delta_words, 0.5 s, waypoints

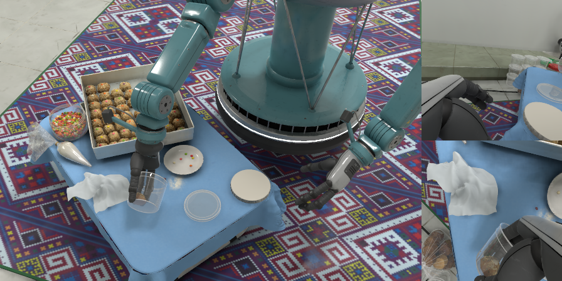R -153 768 568, -21 51 -83, 12 86 50, 29, tips 15 25 124, 21 68 125, 4 70 125. L 236 813 642, -74 65 18, 24 1 97, 92, tips 15 7 124, 21 -100 125, 4 -100 125. Camera 851, 1 72 70, 100 -2 0

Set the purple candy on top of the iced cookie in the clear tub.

R right 25 up 1 tipaway 7 ccw 16 tipright 1 close 14t499504499i500499499m500497499 L right 0 close 1t500500500i500500500m500500500
